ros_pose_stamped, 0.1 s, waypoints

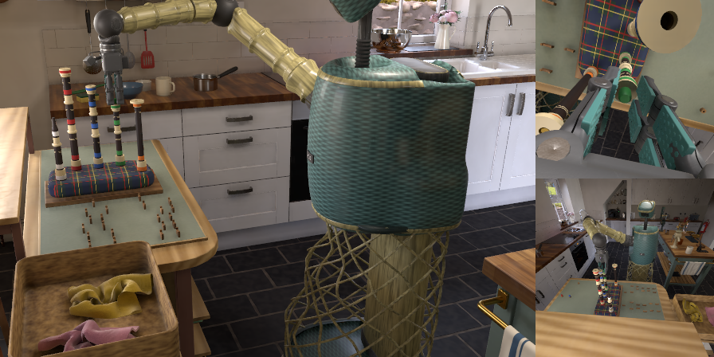R 774 -276 305, 0 0 -100, 11 -99 0, 22. Base. Camera 724 1599 741, -22 -91 -36, -97 23 1
pose: {position: {x: 0.7739, y: -0.2761, z: 0.3051}, orientation: {x: 0.999, y: 0.053, z: 0.001, w: 0.002}}
gripper: {position: 0.0216}
base: {forward: 0.0000, left: 0.0000, turn_left: 0.000}

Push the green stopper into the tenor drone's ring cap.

pose: {position: {x: 0.7740, y: -0.2762, z: 0.3090}, orientation: {x: 0.999, y: 0.052, z: 0.002, w: 0.003}}
